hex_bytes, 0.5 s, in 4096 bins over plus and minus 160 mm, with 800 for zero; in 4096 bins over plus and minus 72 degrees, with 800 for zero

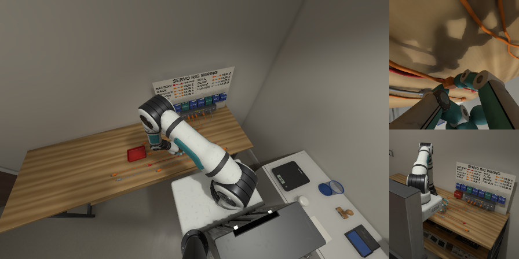R -84 914 448, 61 75 24, 70 -66 27, 38, tips 0 28 100, 11 -2 146, 16 22 108, -15 20 107, -15 -3 147. Camera 949, 0 83 56, 100 0 0

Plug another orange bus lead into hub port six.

82BC0693B80391E6B5C27800800800800800800800800800800800800800800800
